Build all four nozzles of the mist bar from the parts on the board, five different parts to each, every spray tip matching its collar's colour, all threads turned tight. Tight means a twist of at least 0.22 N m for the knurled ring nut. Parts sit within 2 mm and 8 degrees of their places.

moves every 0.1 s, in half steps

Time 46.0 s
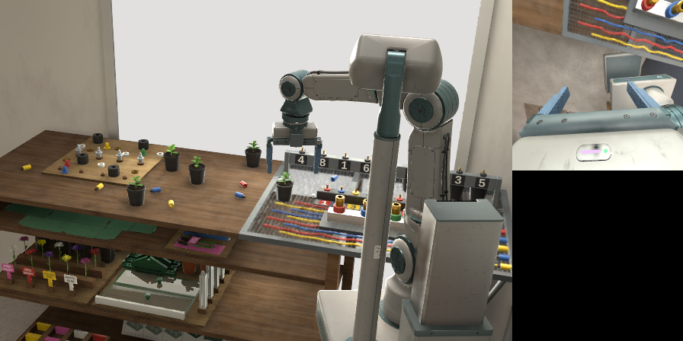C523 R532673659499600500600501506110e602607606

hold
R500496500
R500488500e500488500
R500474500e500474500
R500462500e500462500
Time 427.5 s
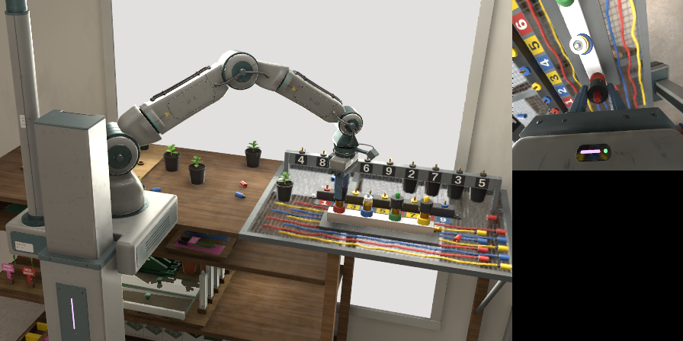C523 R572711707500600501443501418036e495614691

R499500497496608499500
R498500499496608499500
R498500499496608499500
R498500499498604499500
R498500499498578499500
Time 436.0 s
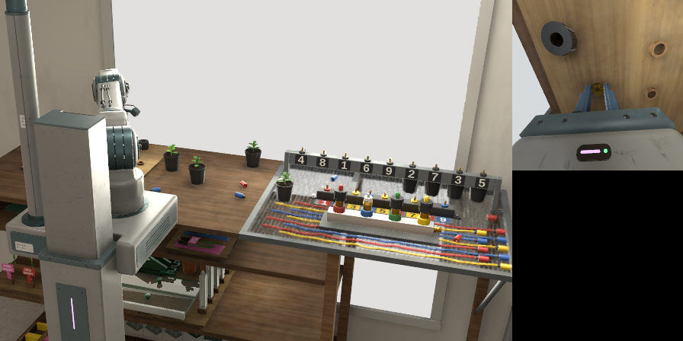C523 R381732837500600500471500404022e396650753

R502436501500498500500
R504414500500494500500
R516398491500490500500
R529394481498486499500
R551406466498484499500
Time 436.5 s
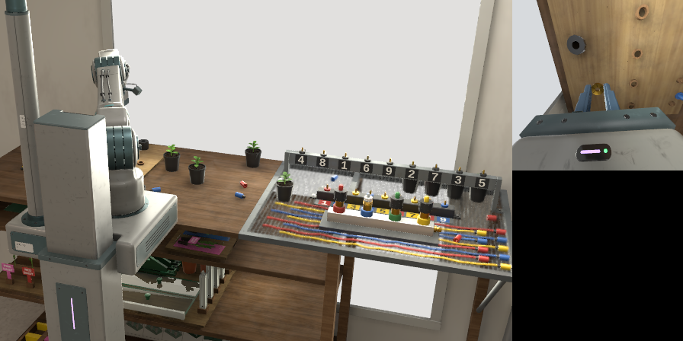C523 R384709835500600500477500403022e397634750

R571428454497484501500e544388463
R587452445499484502500
R596470440500482500500
R597486436498482499500
R597494436498480499500
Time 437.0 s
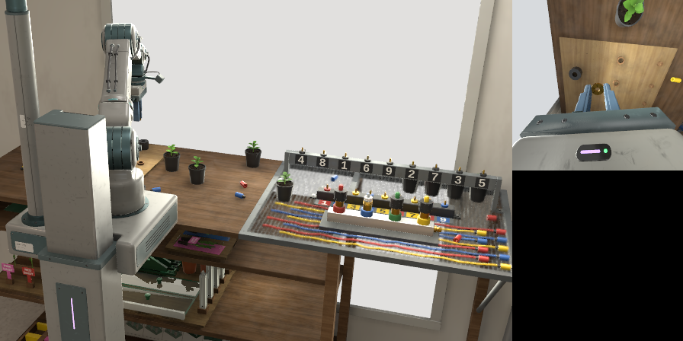C523 R406697821500600500493500400022e410608740

R600500435498480499500
R598500434499480502500
R597500436499480502500
R599498437500480500500
R599498437498480499500
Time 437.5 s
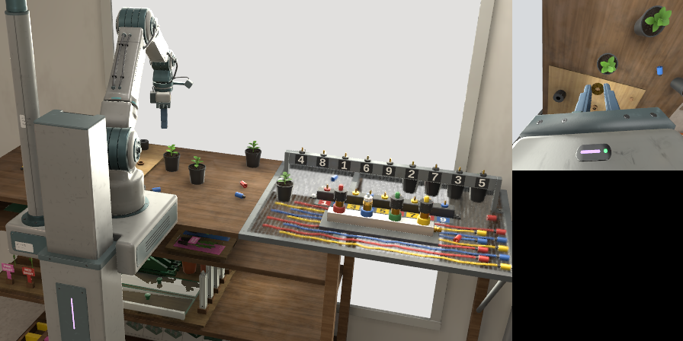C523 R431697805499600500511500401022e423595730

R597498436498478499500
R597500436500478500500
R598500434500478500500
R598500434498478499500
R599498437498478499500
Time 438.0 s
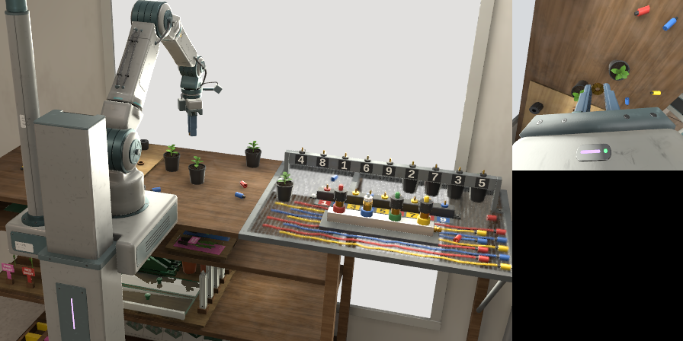C523 R457697788500600500531500405022e436588720

R599500437499478502500
R599500437499478502500
R597500436500478500500
R597500436500476500500
R597498436500476500500
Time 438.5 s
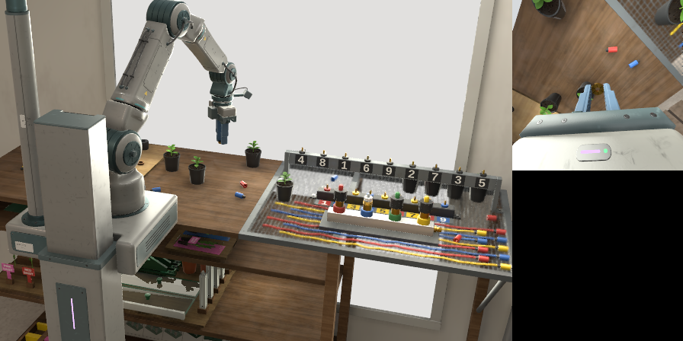C523 R483697771499600500550500413022e448586711

R599500437498478499500e552502464
R597500436498478499500e552504464
R597500436500478500500
R597500436500478500500
R599500437500478500500
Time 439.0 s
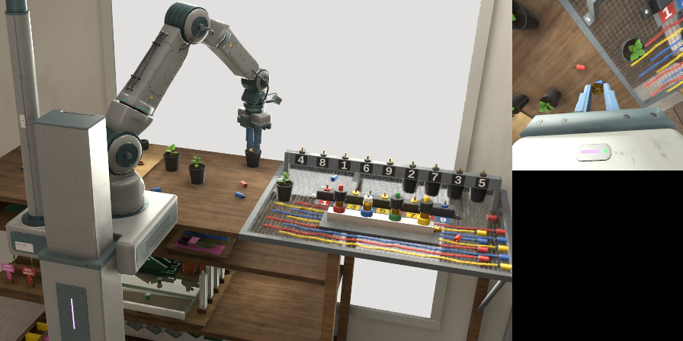C523 R509697755500600500567500425022e462588702

R599500437500478500500
R598500434500478500500
R597500436500478500500
R597500436500478500500
R597500436500480500500
